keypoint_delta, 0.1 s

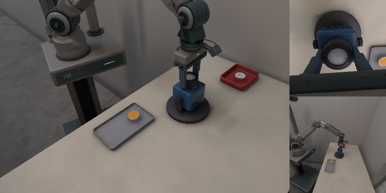R 115 501 651, 0 100 0, -70 0 -71, 58. Camera 637, -5 66 75, 100 7 0

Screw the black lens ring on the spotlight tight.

R500502501509500511490500491
